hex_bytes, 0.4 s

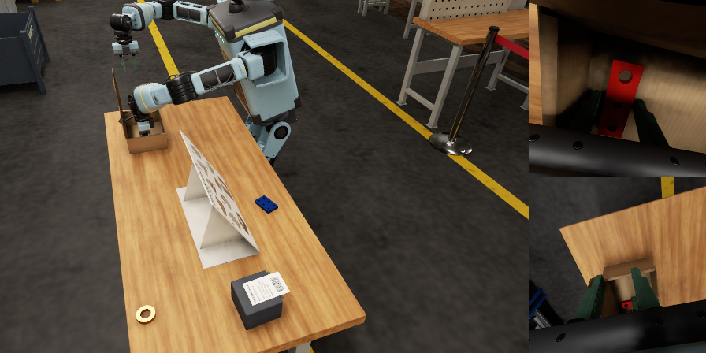R -612 768 1777, 4 100 -9, 95 0 33, 38. L -502 994 1497, 0 100 0, -33 0 94, 47. Base. Camera 1810, 2 62 79, 100 -3 0

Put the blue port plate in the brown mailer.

800800800800800800A8B7FE80A71C800800800935800800800
